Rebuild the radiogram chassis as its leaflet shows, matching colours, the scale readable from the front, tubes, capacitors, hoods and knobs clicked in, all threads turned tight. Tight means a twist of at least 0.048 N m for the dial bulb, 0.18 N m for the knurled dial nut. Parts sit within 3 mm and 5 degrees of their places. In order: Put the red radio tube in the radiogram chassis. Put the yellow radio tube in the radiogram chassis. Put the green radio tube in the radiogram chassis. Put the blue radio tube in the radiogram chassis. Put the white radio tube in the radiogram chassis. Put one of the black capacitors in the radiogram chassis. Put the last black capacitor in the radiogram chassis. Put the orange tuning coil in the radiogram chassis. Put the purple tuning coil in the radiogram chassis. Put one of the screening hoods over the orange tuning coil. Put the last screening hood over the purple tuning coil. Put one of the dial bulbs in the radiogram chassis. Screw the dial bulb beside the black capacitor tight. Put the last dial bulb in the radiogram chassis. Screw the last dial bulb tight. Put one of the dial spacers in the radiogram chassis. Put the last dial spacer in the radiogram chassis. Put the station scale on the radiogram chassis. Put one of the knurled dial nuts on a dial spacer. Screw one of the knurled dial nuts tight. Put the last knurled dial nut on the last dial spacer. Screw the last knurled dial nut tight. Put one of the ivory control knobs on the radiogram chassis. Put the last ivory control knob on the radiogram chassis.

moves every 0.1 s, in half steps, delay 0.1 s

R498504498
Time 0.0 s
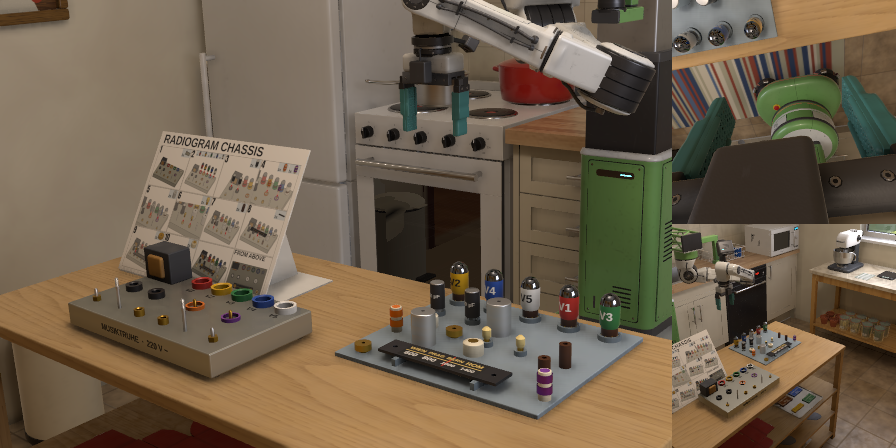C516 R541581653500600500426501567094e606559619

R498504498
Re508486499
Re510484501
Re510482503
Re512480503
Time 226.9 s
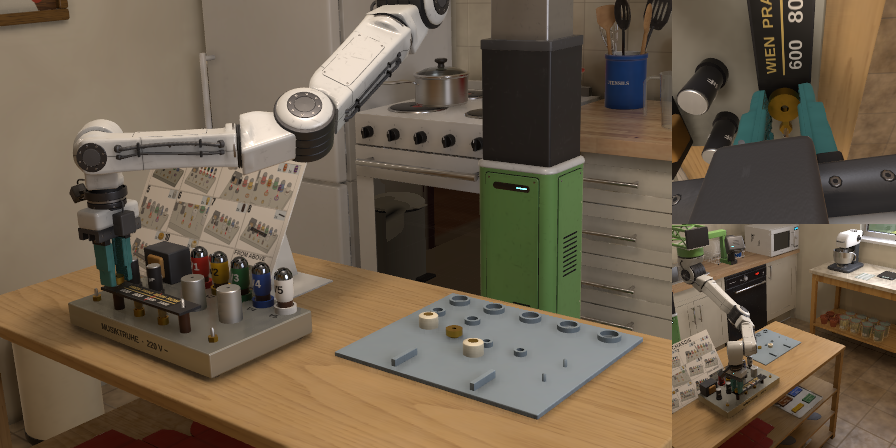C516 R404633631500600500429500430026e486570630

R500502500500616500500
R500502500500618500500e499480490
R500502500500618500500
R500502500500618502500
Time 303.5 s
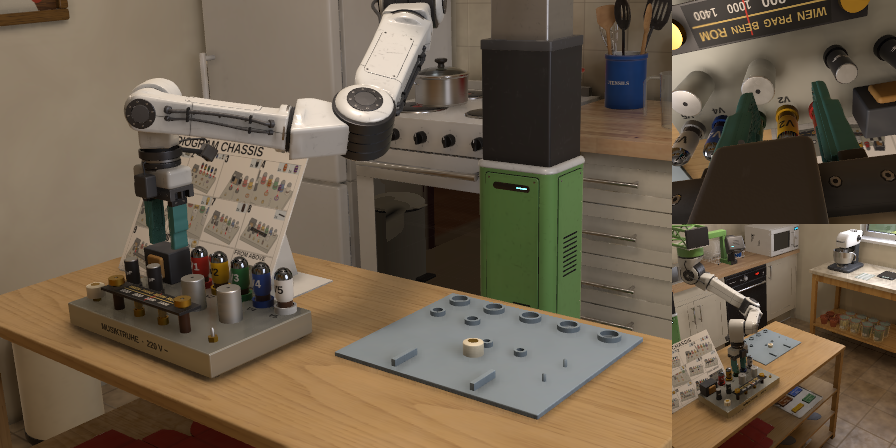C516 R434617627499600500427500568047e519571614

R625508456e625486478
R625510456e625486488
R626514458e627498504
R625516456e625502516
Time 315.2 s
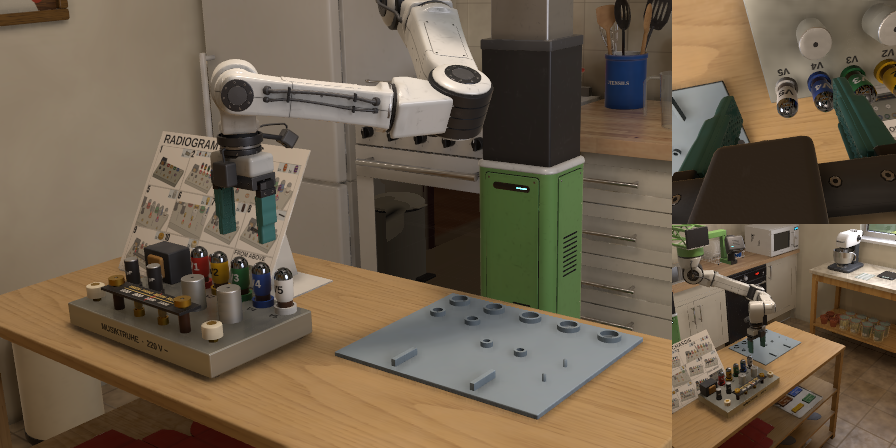C516 R463609607500600500427500568080e545562608

done
